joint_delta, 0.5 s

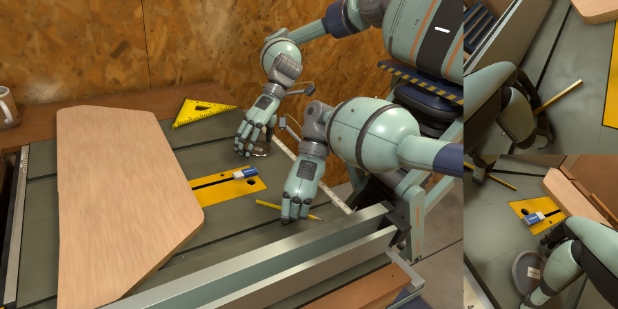R joints 31 55 -52 133 30 -68 43, 439 -163 16, 6 2 -100, 91 42 6, 96, tips 15 -9 124, 21 101 126, 4 103 125, -12 103 122. L joints 79 19 -105 108 48 -103 136, 487 66 -5, 0 0 -100, -73 -68 0, 16, tips 17 -25 106, 17 -69 108, 6 -43 74, -10 -40 66. Torso joints 441. Camera 824 417 488, -38 -71 -59, -90 43 6

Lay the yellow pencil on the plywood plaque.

R486513501509492509506499t500500500i500502500m500500500r500500500 L499499499498499500500501t500500501i499500500m500500500r500501500
